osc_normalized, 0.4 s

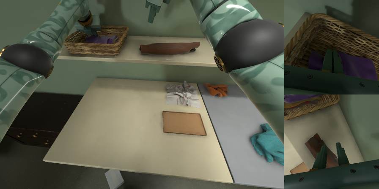R 664 22 1306, 56 18 -81, 82 -25 51, 24. L 772 334 1192, 66 14 -74, 22 -98 1, 2. Base. Head 6 46. Camera 137 8 1405, 69 7 -72, 10 -99 0

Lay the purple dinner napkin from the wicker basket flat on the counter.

[0.000, 0.000, 0.000, 0.000, 0.000, 0.000, 0.56, -0.049, 0.003, 0.158, 0.000, 0.000, 0.000, 0.99, 0.000, 0.000, 0.000, 0.000, 0.000]
